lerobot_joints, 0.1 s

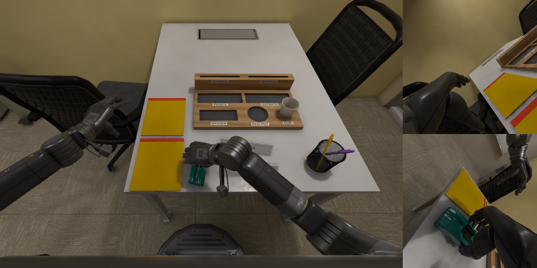R joints 17 18 -46 109 29 -65 -37, 378 8 32, 34 -6 -94, 15 99 0, 50, tips 16 10 125, 21 75 125, 4 75 126, -13 73 121, -28 70 109. L joints 9 61 -32 110 -7 -20 67, 500 292 134, 56 -15 -82, -79 21 -58, 96, tips 15 12 123, 21 -106 124, 4 -106 125, -13 -107 122, -28 -104 102. Torso joints 327. Base. Head 0 54. Camera 72 2 657, 57 0 -82, 0 -100 0
{"right_j1.pos": 17.3, "right_j2.pos": 18.3, "right_j3.pos": -46.1, "right_j4.pos": 108.6, "right_j5.pos": 29.3, "right_j6.pos": -64.5, "right_j7.pos": -37.3, "right_grip.pos": 52, "right_thumb_x.pos": 15.8, "right_thumb_y.pos": 10.3, "right_thumb_z.pos": 124.6, "right_index_x.pos": 20.7, "right_index_y.pos": 75.3, "right_index_z.pos": 125.4, "right_middle_x.pos": 4.0, "right_middle_y.pos": 74.9, "right_middle_z.pos": 125.7, "right_ring_x.pos": -12.9, "right_ring_y.pos": 73.1, "right_ring_z.pos": 121.0, "right_little_x.pos": -27.6, "right_little_y.pos": 70.3, "right_little_z.pos": 109.3, "left_j1.pos": 9.2, "left_j2.pos": 61.2, "left_j3.pos": -32.3, "left_j4.pos": 109.9, "left_j5.pos": -7.4, "left_j6.pos": -19.6, "left_j7.pos": 66.8, "left_grip.pos": 100, "left_thumb_x.pos": 15.0, "left_thumb_y.pos": 12.0, "left_thumb_z.pos": 123.1, "left_index_x.pos": 21.1, "left_index_y.pos": -105.7, "left_index_z.pos": 124.2, "left_middle_x.pos": 4.0, "left_middle_y.pos": -106.2, "left_middle_z.pos": 125.3, "left_ring_x.pos": -12.5, "left_ring_y.pos": -106.9, "left_ring_z.pos": 121.5, "left_little_x.pos": -28.1, "left_little_y.pos": -104.4, "left_little_z.pos": 102.2, "t1.pos": 326.5, "forward.pos": 0.0, "left.pos": 0.0, "turn_left.pos": 0.0, "pan.pos": -0.1, "tilt.pos": 54.4}

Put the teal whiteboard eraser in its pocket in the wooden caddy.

{"right_j1.pos": 17.4, "right_j2.pos": 18.4, "right_j3.pos": -46.1, "right_j4.pos": 109.0, "right_j5.pos": 29.4, "right_j6.pos": -64.9, "right_j7.pos": -37.1, "right_grip.pos": 36, "right_thumb_x.pos": 16.5, "right_thumb_y.pos": 29.3, "right_thumb_z.pos": 122.6, "right_index_x.pos": 20.3, "right_index_y.pos": 63.9, "right_index_z.pos": 123.5, "right_middle_x.pos": 4.2, "right_middle_y.pos": 67.7, "right_middle_z.pos": 124.3, "right_ring_x.pos": -12.8, "right_ring_y.pos": 71.6, "right_ring_z.pos": 120.8, "right_little_x.pos": -27.5, "right_little_y.pos": 70.1, "right_little_z.pos": 109.3, "left_j1.pos": 9.2, "left_j2.pos": 61.2, "left_j3.pos": -32.3, "left_j4.pos": 109.9, "left_j5.pos": -7.4, "left_j6.pos": -19.6, "left_j7.pos": 66.8, "left_grip.pos": 100, "left_thumb_x.pos": 15.0, "left_thumb_y.pos": 12.0, "left_thumb_z.pos": 123.1, "left_index_x.pos": 21.1, "left_index_y.pos": -105.6, "left_index_z.pos": 124.2, "left_middle_x.pos": 4.0, "left_middle_y.pos": -106.2, "left_middle_z.pos": 125.3, "left_ring_x.pos": -12.6, "left_ring_y.pos": -106.9, "left_ring_z.pos": 121.5, "left_little_x.pos": -28.2, "left_little_y.pos": -104.4, "left_little_z.pos": 102.2, "t1.pos": 326.5, "forward.pos": -0.1, "left.pos": 0.1, "turn_left.pos": 0.0, "pan.pos": -0.1, "tilt.pos": 54.4}
